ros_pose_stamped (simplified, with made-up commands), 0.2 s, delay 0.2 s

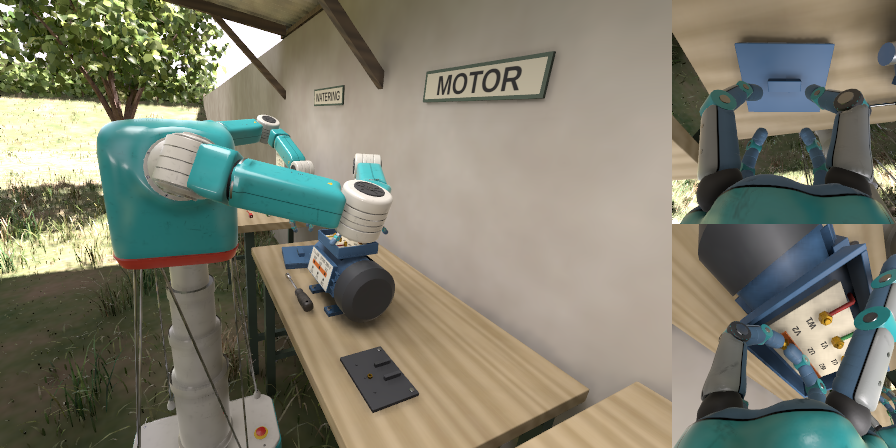R 465 -125 959, 0 1 -100, -25 97 1, 5, tips 0 -9 112, 99 0 106, 0 9 112, -97 0 108. L 383 214 895, 1 0 -100, 63 -78 1, 64, tips 0 38 123, 38 0 123, 0 -39 123, -38 0 123. Base. Camera 81 -885 1291, 35 88 -32, 93 -36 5
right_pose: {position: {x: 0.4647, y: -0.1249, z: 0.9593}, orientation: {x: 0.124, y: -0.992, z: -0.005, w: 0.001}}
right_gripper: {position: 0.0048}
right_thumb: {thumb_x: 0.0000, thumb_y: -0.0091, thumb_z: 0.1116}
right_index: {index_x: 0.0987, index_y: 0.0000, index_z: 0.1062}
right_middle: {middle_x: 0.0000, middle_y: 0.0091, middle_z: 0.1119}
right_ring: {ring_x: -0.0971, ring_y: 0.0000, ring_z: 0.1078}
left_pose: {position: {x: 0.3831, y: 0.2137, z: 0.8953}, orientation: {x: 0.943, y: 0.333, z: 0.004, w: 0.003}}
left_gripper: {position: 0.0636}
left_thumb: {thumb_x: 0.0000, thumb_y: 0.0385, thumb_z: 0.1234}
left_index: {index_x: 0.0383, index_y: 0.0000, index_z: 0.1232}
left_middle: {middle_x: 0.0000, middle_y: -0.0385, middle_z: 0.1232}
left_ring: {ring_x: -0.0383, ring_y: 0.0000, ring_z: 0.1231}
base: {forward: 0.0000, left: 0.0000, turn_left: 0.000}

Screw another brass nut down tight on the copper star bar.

right_pose: {position: {x: 0.4640, y: -0.1255, z: 0.9624}, orientation: {x: 0.114, y: -0.993, z: -0.005, w: 0.001}}
right_gripper: {position: 0.0000}
right_thumb: {thumb_x: 0.0000, thumb_y: -0.0071, thumb_z: 0.1096}
right_index: {index_x: 0.0986, index_y: 0.0000, index_z: 0.1063}
right_middle: {middle_x: 0.0000, middle_y: 0.0056, middle_z: 0.1089}
right_ring: {ring_x: -0.0971, ring_y: 0.0000, ring_z: 0.1072}
left_pose: {position: {x: 0.3828, y: 0.2138, z: 0.8954}, orientation: {x: 0.943, y: 0.333, z: 0.004, w: 0.003}}
left_thumb: {thumb_x: 0.0000, thumb_y: 0.0383, thumb_z: 0.1236}
left_index: {index_x: 0.0389, index_y: 0.0000, index_z: 0.1235}
left_middle: {middle_x: 0.0000, middle_y: -0.0389, middle_z: 0.1236}
left_ring: {ring_x: -0.0389, ring_y: 0.0000, ring_z: 0.1235}
